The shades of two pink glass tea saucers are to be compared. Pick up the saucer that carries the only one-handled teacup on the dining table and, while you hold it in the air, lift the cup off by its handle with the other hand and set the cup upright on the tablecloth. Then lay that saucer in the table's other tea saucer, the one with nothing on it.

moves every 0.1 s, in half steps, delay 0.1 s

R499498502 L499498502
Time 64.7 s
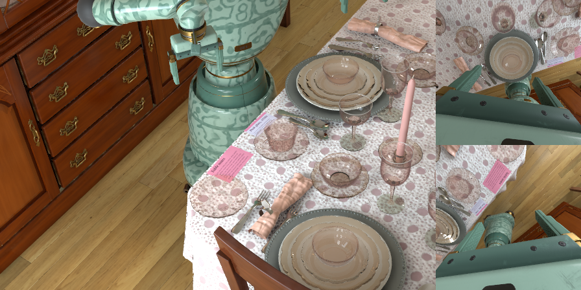C544 R463790617500600500406500467110e398751645 L576773662500600501406500466110e608738723

R502502501499502497500 L496500499500502500500
R506510502499504494500 L492502497500506500500
R512524503500506488500 L482506491500514500500
R519536503499510483460 L473510482500520500460
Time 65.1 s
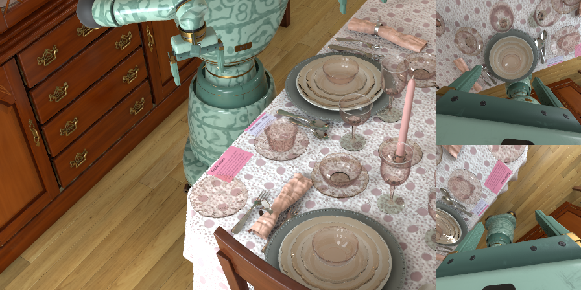C544 R464791617503600500405503468110e397752645 L575774661500600501405500469110e608738722

R526550505499514476460 L460516476500528500460
R533558505500518471460 L454518472500534500460
R534562506501520469460 L452518471500538500460
R536564504500520467460 L452518471499538502484
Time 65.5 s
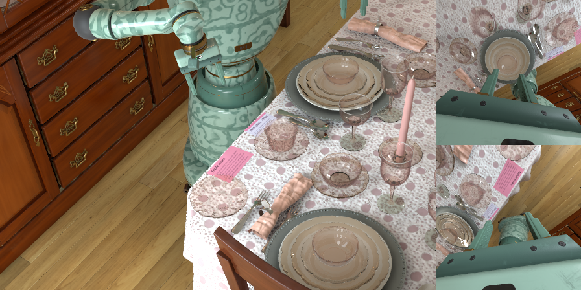C544 R470802618521598498404520479056e393761645 L567777655500600501400500491030e605740715

R536564504500520467472 L450520470497536501500
R536564504500520467500 L450520470498536499500
R536562504500520467500 L450518470500538500500
R534562506499520466500 L452518471500538500500
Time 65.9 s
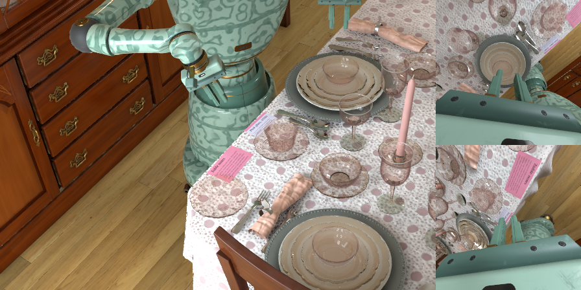C544 R478816618542591495409542493013e388773648 L557781649500600501402500518026e599744706

R534560503498520467500 L452520471499536502500e469532456
R534562503499522468500 L451520473499536502500
R534562503500522467500 L452520471500538500500
R534562503500520467500 L450518470498538499500
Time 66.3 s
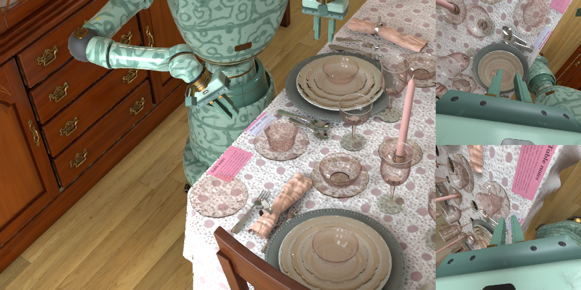C544 R484828619558580487419559504013e384783651 L548785643500600501409499541026e592749696

R531558504499520468500 L450518470498536499500
R529556503498520470500 L452520471499536502500
R527548503499516473500 L452520471499538502500
R519540503500512478500 L452518471498538499500
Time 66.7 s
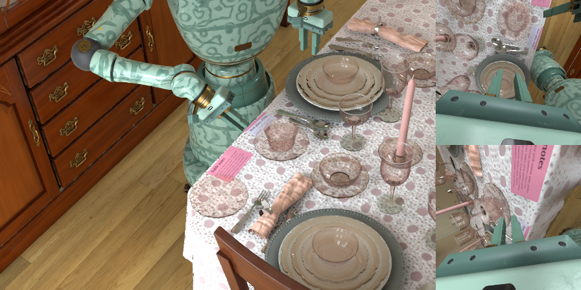C544 R491842619573564476438577516013e383794655 L536790636500600501426499567026e583754688

R513526502501510484500 L449520471498536499500
R507516500499506490500 L449520471500536500500
R504506501 L452520471499536502500e445534474
L452518471499538502500e442534476
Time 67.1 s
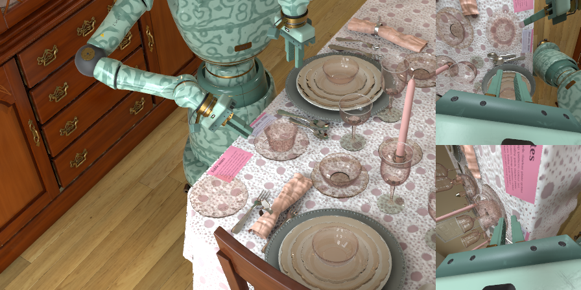C544 R494847619578556472447583519013e384801658 L526794629500600501447499585026e572759682

L452520471498538499500e439530479
L452520471498536499500e436526482
L450520470497536501500
L450518470499538502500
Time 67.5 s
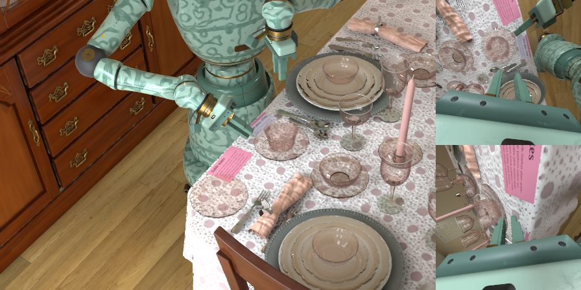C544 R494847619578556472447583519013e384802658 L516799623500600501472499596026e559766677

L452518471498536499500e428502493
L454518472498536499500e427494498
L460514474497532501500
L465512480497526501500
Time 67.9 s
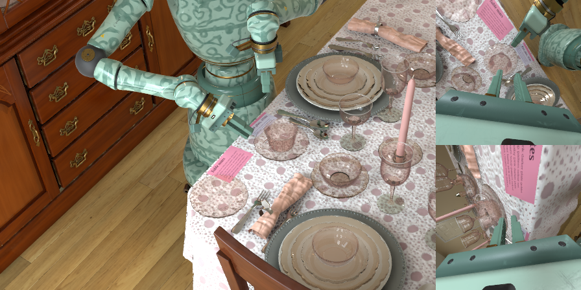C544 R494847619578556472447583519013e384802658 L507802617500600501495499600026e543767676

L476510486498518499500
L485504490498512499500e467480507
L493500493497506501500e486480503
hold
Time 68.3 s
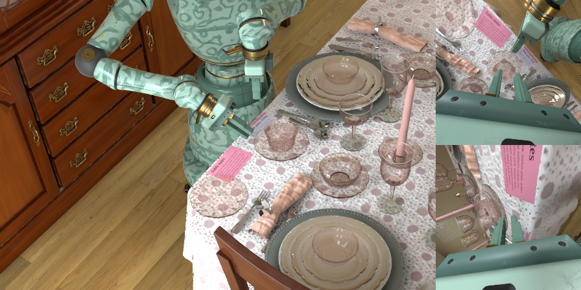C544 R494847619578556472447583519013e384802658 L501805614500600501510499599026e532765677

hold
hold
hold
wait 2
L499498502
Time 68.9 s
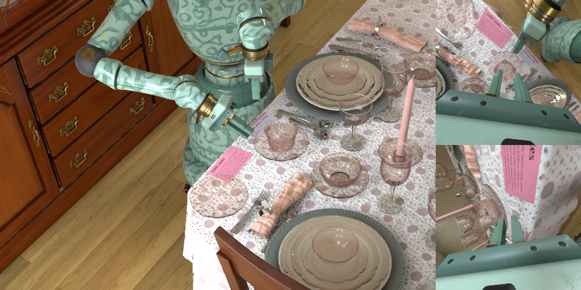C544 R494847619578556472447583519013e384802658 L501805613500600500511500599026e532764677

hold
R501498503
L501498503
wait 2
R504500498
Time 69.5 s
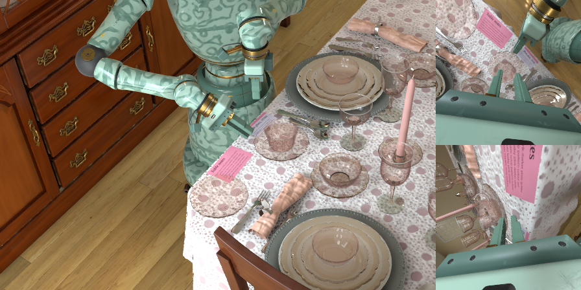C544 R494847619578556472447583519013e384802658 L501804613500600500511500599026e532764677

R508500496500502500500
R514500493
R518502490
R518504490
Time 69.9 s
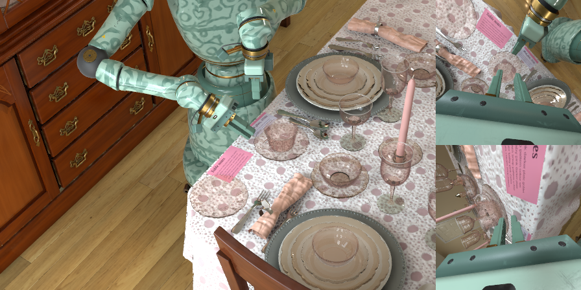C544 R496847618578556472447583519013e386803657 L501804613500600500511500599026e532764677

R519504493
R516504494
R515502495
R509502497
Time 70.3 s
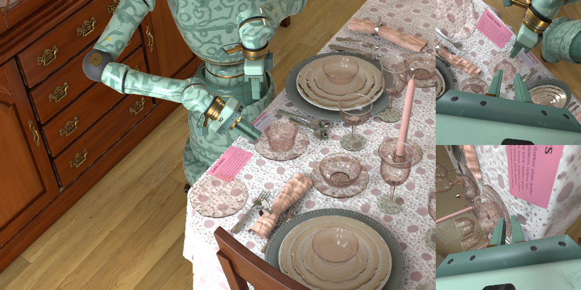C544 R500848617578556472447583519013e389805656 L501804613500600500511500599026e532764677

R506500499
hold
hold
R502498501501500498487
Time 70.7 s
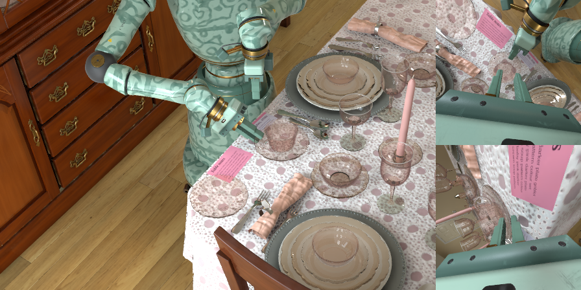C544 R501849616578556471447583519013e391805655 L501804613500600500511500599026e532764677

hold
R500498500500500500500
R499500502
hold
hold
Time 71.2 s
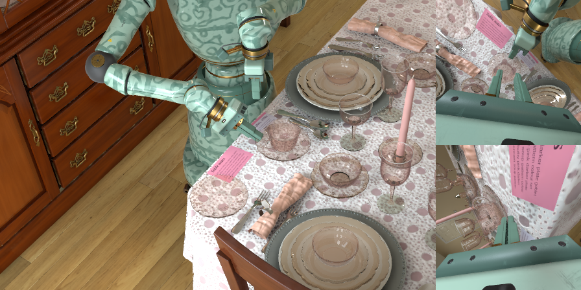C544 R501849616578556472448583519002e391805655 L501804613500600500511500599026e532764677

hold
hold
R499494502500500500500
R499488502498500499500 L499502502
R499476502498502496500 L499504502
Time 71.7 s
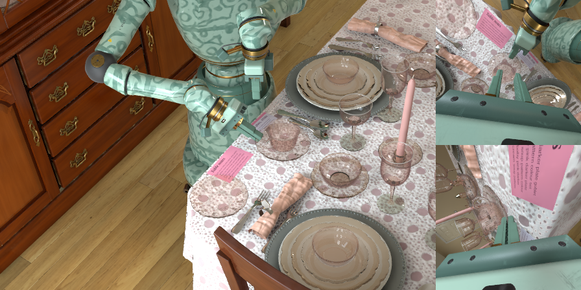C544 R501849616578555472448583520002e391805655 L501805613500600500511500599026e532764677

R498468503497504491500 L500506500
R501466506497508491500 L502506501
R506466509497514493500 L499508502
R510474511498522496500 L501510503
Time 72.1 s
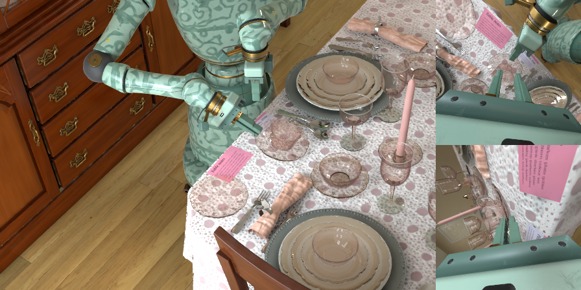C544 R501842617579552467453586520006e389806657 L501806613500600500511500599026e533765677

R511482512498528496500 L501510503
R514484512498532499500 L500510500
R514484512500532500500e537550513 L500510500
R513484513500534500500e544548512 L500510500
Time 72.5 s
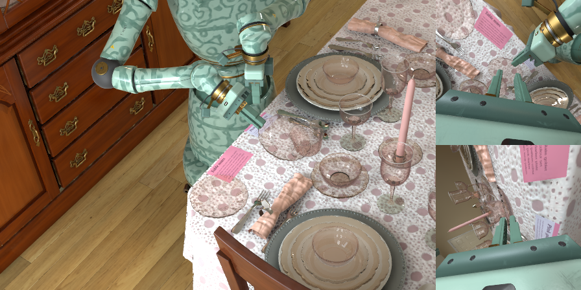C544 R503839619573550453458586527008e393815661 L501808613500600500511500599026e533766677

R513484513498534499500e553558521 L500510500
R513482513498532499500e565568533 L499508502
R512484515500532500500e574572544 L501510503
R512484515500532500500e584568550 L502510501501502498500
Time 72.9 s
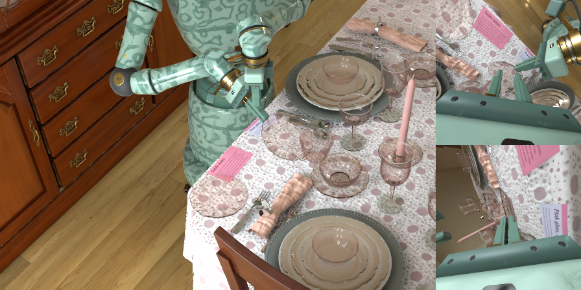C544 R506835621558550436467587538000e403827665 L500811613500600500511500599026e534768676

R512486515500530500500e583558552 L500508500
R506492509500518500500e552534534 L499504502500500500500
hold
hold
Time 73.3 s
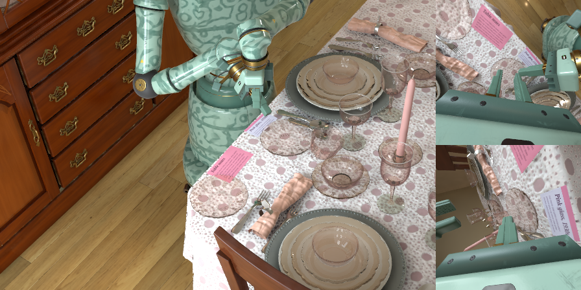C544 R507833623546550427474586543000e418838674 L501812613500600500511500599026e533768676

hold
R499498502500500500500
R499498502500498500513 L502500501500498500500
R497500501500496500500e492500504 L506502499500496500500
R493504500500490500500e481500507 L511504498499490502496
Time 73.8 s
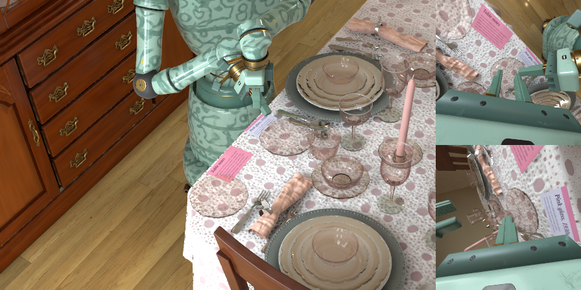C544 R507833623547550427474586543002e418838674 L501813613500600500511500599026e534769676

R487508501502480501500e466498509 L519508496499480502500
R484512502501474503500e448486499 L526514493498474503500
R479514503502468504500e429468487 L533516490498468503500
R476516503502464504500e420454476 L537518491499464504500
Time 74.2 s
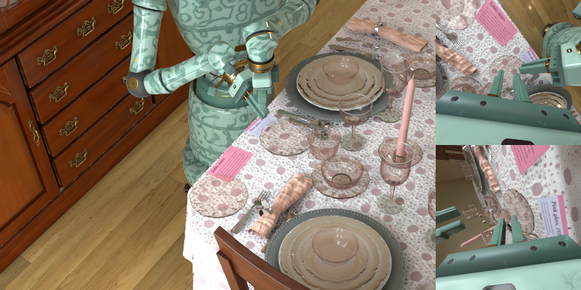C544 R505835623555551434468586540013e411837675 L505815612499600499498501600022e538770676

R474516502502462504500e418446475 L537518491499464504500
R474516502502462504500e426440475 L537520488498464506500
R473514504502462504500e433436478 L538518489497464505500
R475514505503466502500e444440480 L537518491498464503500
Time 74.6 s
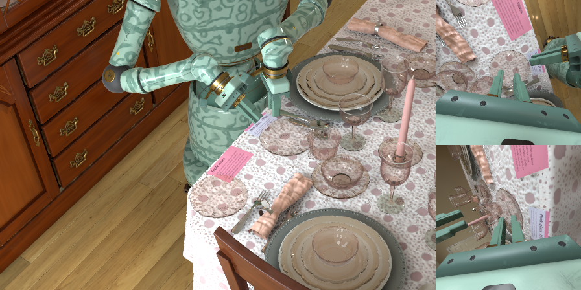C544 R500839624569554451456584531013e395827671 L512819610496600498472501596022e546773676

R478514505503470502500 L537518491498464503500
R482510502502476501500 L538520489499464504500
R487504501502484501500 L538518489499464504500
R493502500500492500500 L535516490498466503500
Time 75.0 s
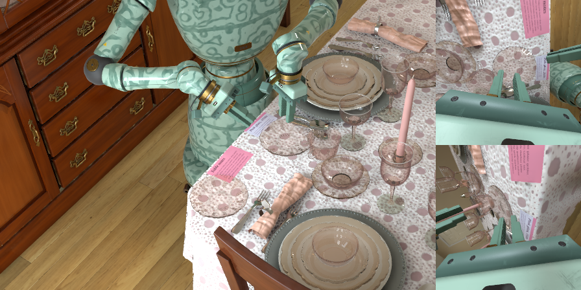C544 R495841624577555468449583521013e385816667 L521823607494600495448501585022e552776676

L533514490498470503500
L524512492498476503500
L517508497499484502500
L508504498499492502500
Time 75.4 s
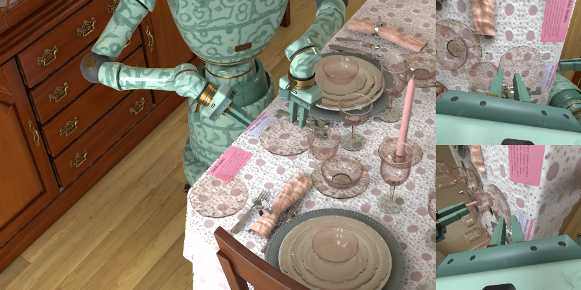C544 R494842624578555471448583520013e384814667 L527826605493599493430500571022e556778677

hold
hold
hold
R501498503
L501496503
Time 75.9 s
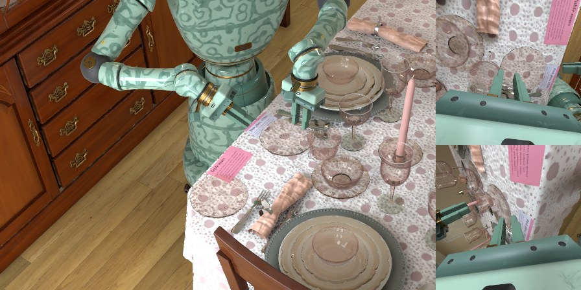C544 R494842624578555471448583520013e384814667 L528827605492599492427500569022e557778677

Re498504492 Le509504497
R499498502e496510488 Le514510493
Re497516486 L500498500e518514490
R500496500500498500500e498520484 Le518514490
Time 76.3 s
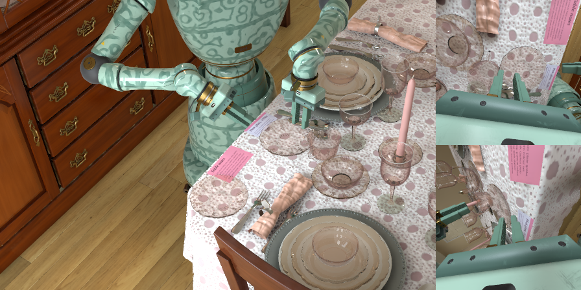C544 R494842625578555471448583520013e384815666 L528827605492599492427500569022e559779676

Re499522483 Le519518489
Re498524482 Le519520489
Re497524479 L500496500e519520486
Re499526476 Le519522486
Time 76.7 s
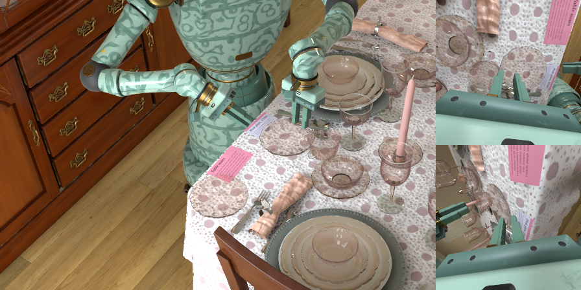C544 R494842625578556471448583519013e383820662 L528827605492599492427500569022e563783674

Re499528476 Le520522484
R501498503500500500500e500528474 Le517520485
Re502526475 Le516520487
Re502524475 Le514518485
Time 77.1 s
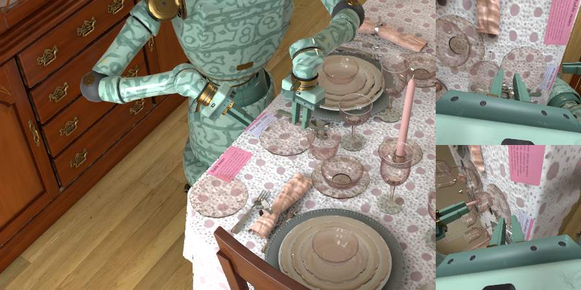C544 R494841625578556471448583520013e383825657 L528827605492599492428500569022e567788671

R500498500e501522477 Le513516487
R500500500e503520478 L500500500e510516488
Re503518481 Le509514489
Re503516485 L499500502e507512493
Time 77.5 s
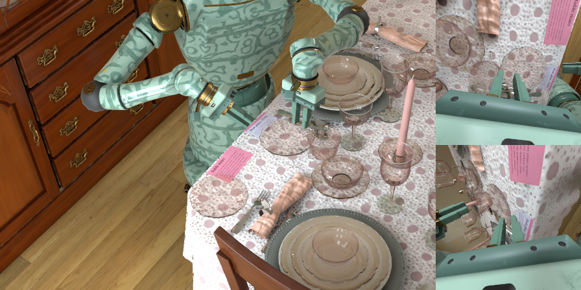C544 R494841624578556471448583519013e383830652 L528827605492599492428500569022e570791668

R500500500e503512488 L499500502e506508494
R502502501e503508492 Le503506495
Re502504494 L500502500
hold
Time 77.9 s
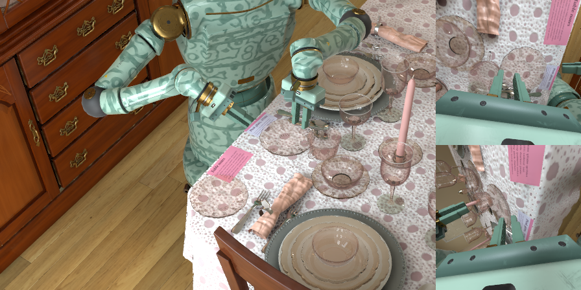C544 R495842624578556471448583519013e383833650 L528827605492599492428500569022e571793667

R499500502
L501500503
hold
hold
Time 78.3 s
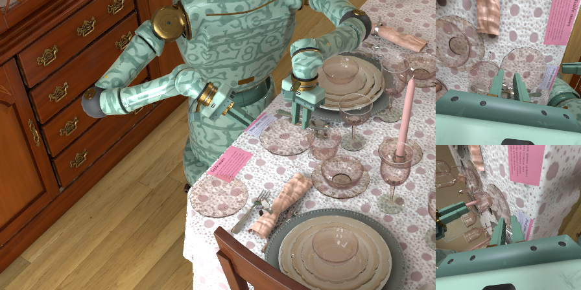C544 R494842624578556471448583519013e383833649 L528827605492599492428500569022e572793666

L504502493
L508506484501500498500
L514514468
L519520457502498497500
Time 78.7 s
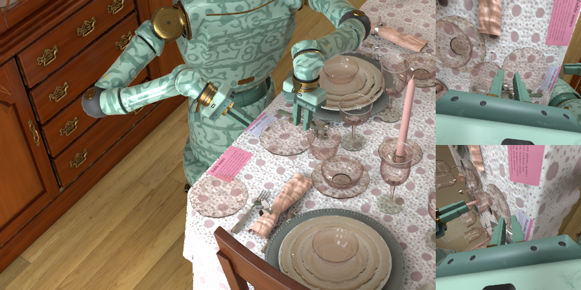C544 R495842624578556471448583519013e383833649 L529828603493599492428500569022e570794666

L522524452502498497500
L519526457502500497500
L513530470
L507534483
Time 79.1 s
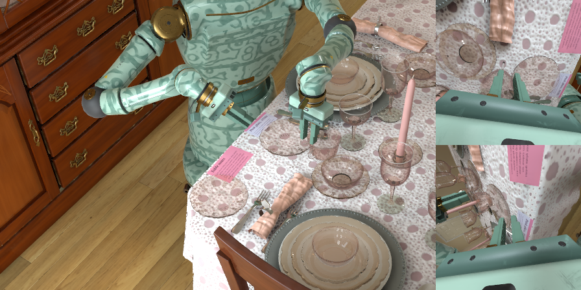C544 R495842624578556471448583519013e383833649 L533832594494600495427499569022e559795663

L504538491
L499538494
L497534498
L497526501
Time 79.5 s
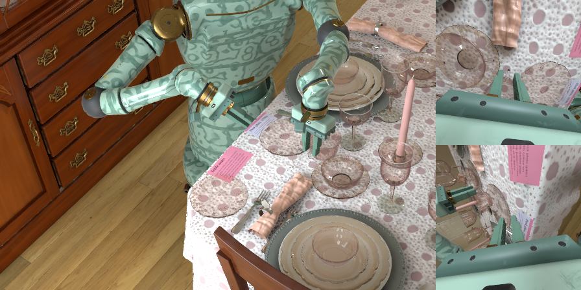C544 R495842624578556471448583519013e383833649 L534840591494600494427500569022e556798663

L500518500
L500510500
hold
L499500502
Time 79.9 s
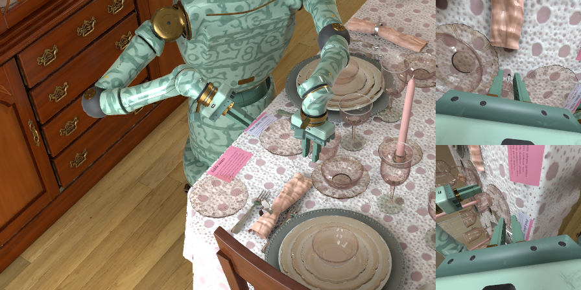C544 R495842624578556471448583519013e383833649 L534845591495600494427500569022e556801663

hold
L499500502500500500478
hold
hold
hold
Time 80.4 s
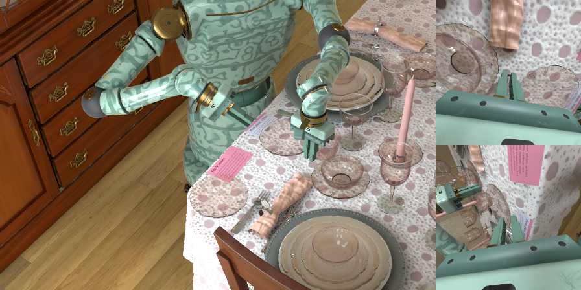C544 R495842624578556471448583519013e383833649 L534845591495600494427500569006e556801663

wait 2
L500492500
L500486500
L501474503
L501464503
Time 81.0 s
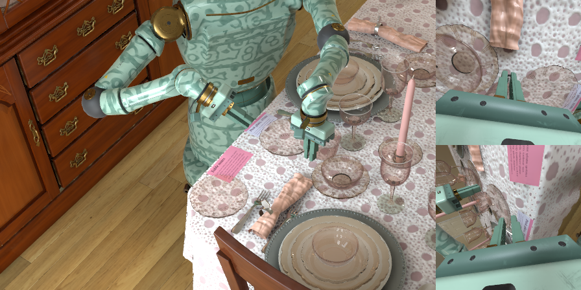C544 R495842624578556471448583519013e383833649 L534844590494600494427500569006e556800663

L498460503
L491464506501502498500
L477474516501506498500
L462484525500510500500
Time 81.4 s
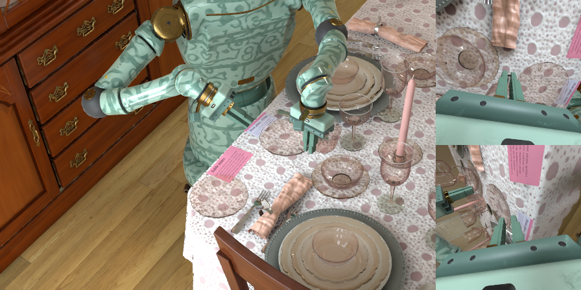C544 R495842624578556471448583519013e383833649 L533837591495600494428500569006e554796663

L449496534500512500500
L443502539502514501500
L438506540502516501500e509506504
L439504539500514500500
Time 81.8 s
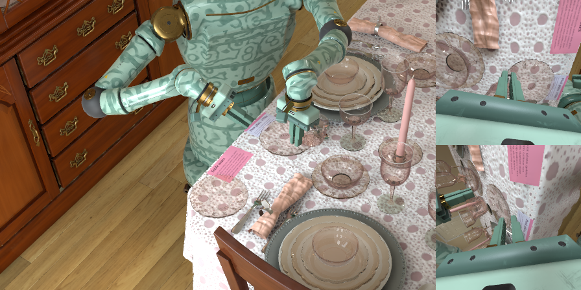C544 R495842624578556471448583519013e383833649 L523836597494600495434500575006e558798663

L440504540500514500500
L444506538502514501500
L458504527502510501500
L473500518500506500500
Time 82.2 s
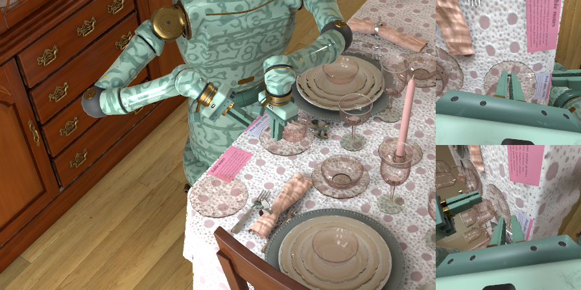C544 R494842624578556471448583519013e383833649 L511837605494600495442500581006e558799663

L486498510500504500500
hold
hold
hold
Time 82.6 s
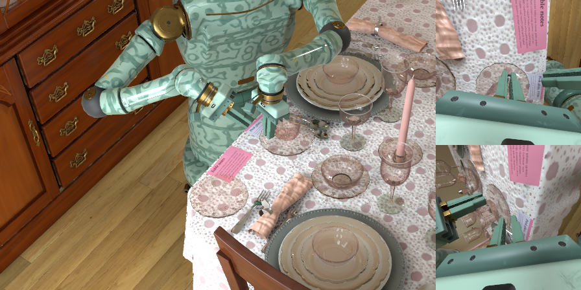C544 R495842624578556471448583519013e383833649 L507838607493600496445500583006e557799663

L502502501
L502510501
L499518502
L498522503
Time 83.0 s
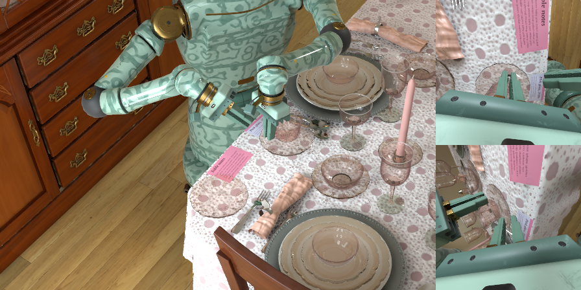C544 R495842624578556471448583519013e383833649 L507839607493600496445500583006e557800663

L499520502
L502514501
L501508503
L501504503
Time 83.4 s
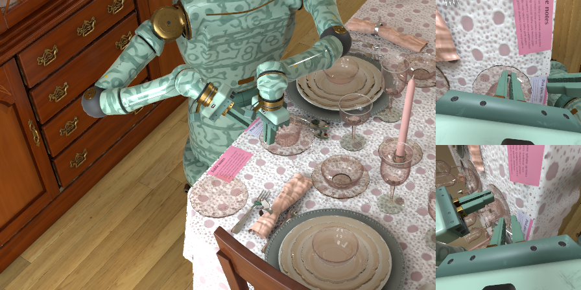C544 R495842624578556471448583519013e383833649 L507844607493600496445500583006e558803663

hold
L500500500500500500520
hold
hold
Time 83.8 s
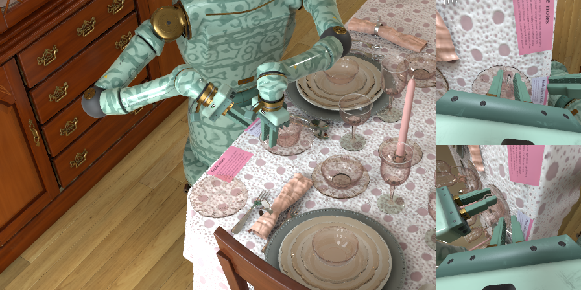C544 R494842624578556471448583519013e383833649 L507844607493600496445500583026e558804663

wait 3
L501492503
L501482503
R502500501 L503464502
R503502499 L503448502
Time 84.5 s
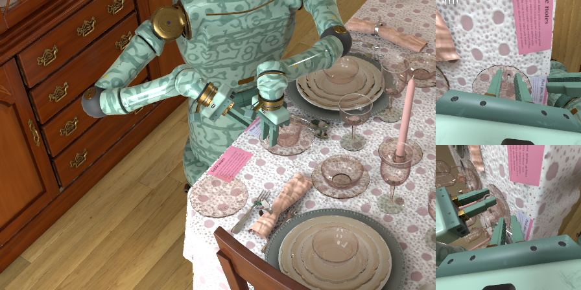C544 R495842624578556471448583519013e383833649 L507843608493600496445500583026e558803663

R507506500 L502434504501500498500
R511510498 L498424503502500497500
R512514496498500499500 L497414501504500493500
R513514494499500497500 L497410501504500493500
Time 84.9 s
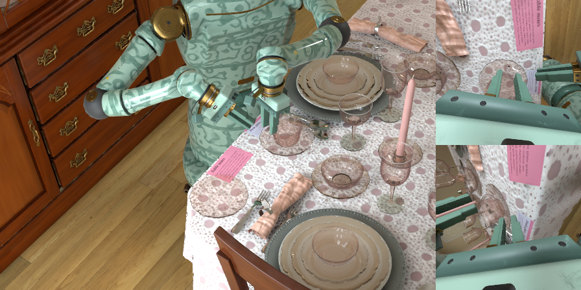C544 R496843624578556471448583519013e385835649 L508830608494600496445500583026e556794663

R512512496499500497500 L496410502504500493500
R511508498 L498420503503500495500
L498440503502500494500
R502502501 L499462502
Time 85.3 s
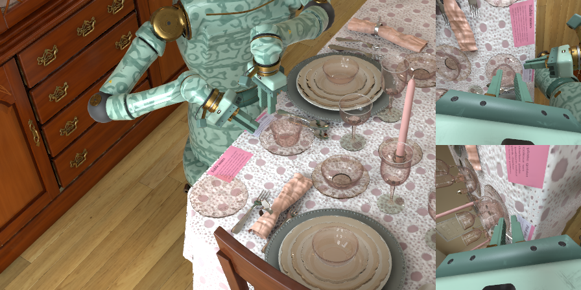C544 R499846623579554471449584519013e387838649 L507811608499600500445500583026e544781666

L500482500501500498500
L500494500
R500498500
hold
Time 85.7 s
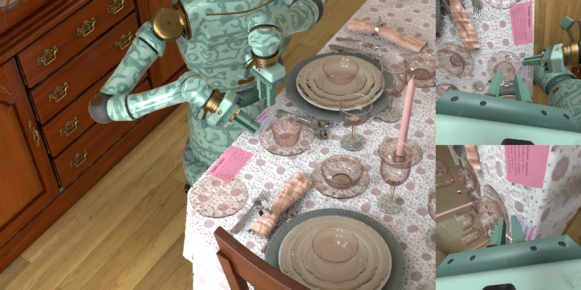C544 R499847623579554471449584519013e387838649 L507806608500600500444500583026e538777668

hold
R503500499498498499500
R509502497
R518506495
R522506493
